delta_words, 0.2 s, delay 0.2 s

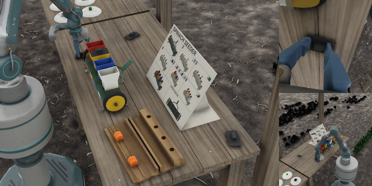R -380 1174 1738, 0 100 0, -100 0 -8, 44. Base. Camera 1196, -3 64 76, 100 5 0

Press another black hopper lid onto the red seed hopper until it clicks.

R away 1 tipaway 0 close 40 B500500500
